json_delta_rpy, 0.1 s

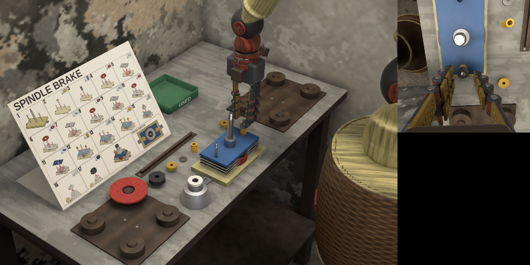R 423 -173 120, 0 0 -100, 91 -41 0, 34. Base. Camera 223 1225 1072, 19 -79 -58, -97 -22 -1

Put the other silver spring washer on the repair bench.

{"arm": {"position": {"x": 0.0, "y": 0.3, "z": -5.3}}}
